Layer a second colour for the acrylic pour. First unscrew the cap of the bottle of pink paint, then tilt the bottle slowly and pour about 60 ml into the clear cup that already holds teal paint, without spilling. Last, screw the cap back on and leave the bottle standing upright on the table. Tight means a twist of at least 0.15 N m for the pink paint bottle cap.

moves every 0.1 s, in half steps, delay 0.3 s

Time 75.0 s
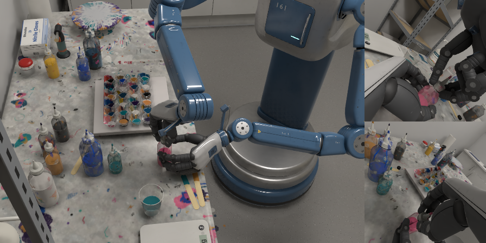C546 R490759477500600501441499581016t522548676i535584677m509586678r486561579l469559572e490675559 L491773476405523521522500598044t522466676i529402678m505401678r482401673l461403655e666771491

hold
L500508502500500500500
hold
hold
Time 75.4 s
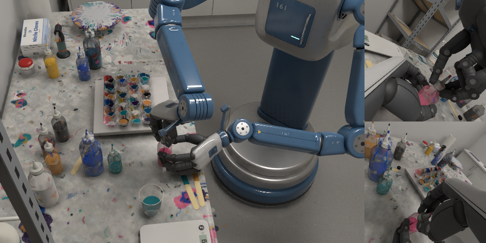C546 R490759477500600501441499581016t522548676i535584677m509586678r486561579l469559572e490675559 L491773476405522521522503597043t524466676i530401678m506401678r482402672l461405655e666772493

R502498502498486500500e500488500
R502498502498472500500e497470506 Lt499461487
R500498502500460500500
R500498502500454500500e489474514
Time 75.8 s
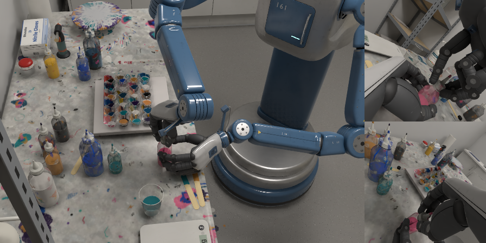C546 R490759477500600501440499580016t522548676i535584677m509586678r486561579l469559572e490675559 L491773476405522521522504597043t524466676i530401678m506402678r483402672l461405655e666773493

R500498500500444500500
R500498502498434500500 L501506504
R500496502498422500500t495539484i495480493m499483492e462472548
R502498502498410500500
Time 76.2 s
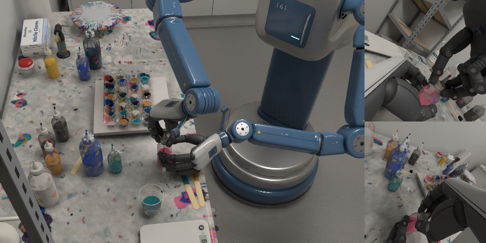C546 R490759477500600501420500560015t527548677i535585678m509584677r486561579l469559572e488669562 L491773476405522521522504598043t524466676i530401678m506402678r483403672l461405655e666773493

R502498502498398502500 Lt497461487
R502498502498390500500t492539484i497478492m500485493
R499498504496388499500
R499496504496390499500i497480492m499481491e439502606
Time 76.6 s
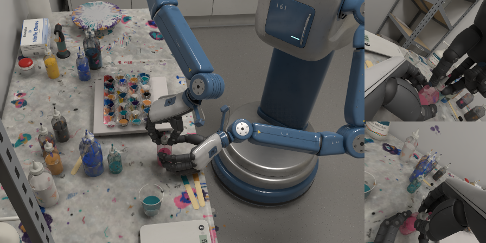C546 R490759477500600502400500506015t529548677i533587678m508581676r486561579l469559572e481662572 L491773476405522520521504598043t525466676i530401678m506402678r483403672l461405655e665773493

R499496504496398497500
R499498504496408497500t503539484i496483493e459510584
R497496504496420497500
R497496504496434497500e481506547
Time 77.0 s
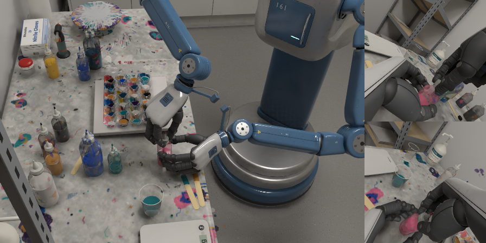C546 R490759477498600502425500434016t519548676i534583677m509586678r486561579l469559572e468660591 L491773476405522521522504597043t524466676i530401678m506402678r483403672l461405655e666773493

R498498502497444495500
R500498502499448496500 Lt496461487
R498498502499448496500
R498498500498452498500e495516507
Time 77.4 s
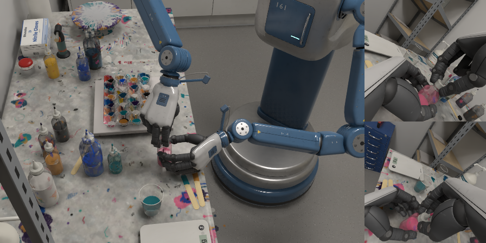C546 R490759477498600501471500404016t518548676i533583677m508586678r486561579l469559572e462660605 L491773476405522521522504597043t524466676i530401678m506402678r483403672l461405655e666773493

R496496499498454498500t505539484m499479490
R498496500498454498500
R498496500501454496500e492564500
R498496500501454496500e493578495
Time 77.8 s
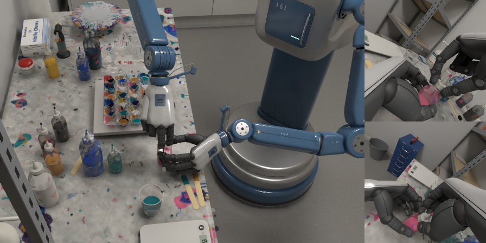C546 R490759478498600500507500400016t518548676i533583677m508586678r486561579l469559572e461661609 L491773476405522521522504597043t524466676i530401678m506402678r483402672l461405655e666773493

R498496498500450498500
R498496500500446498500
R500496498500444498500
R500496498502442498500
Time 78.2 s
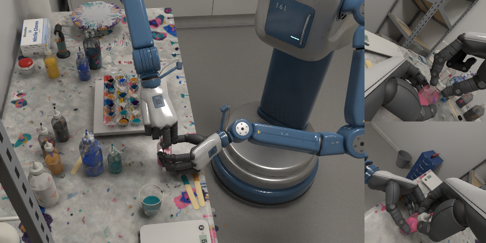C546 R490759478499600499540500408015t520548677i533584677m507585678r486561579l469559572e459671610 L491773476405522521522503597043t524466676i530401678m506402678r483402672l461405655e666773493

R500496498502432498500e526542428 Lt495461487r500504500
R500496498502424498500 Le498502502
R501496496502416498500
R503496496504408501500
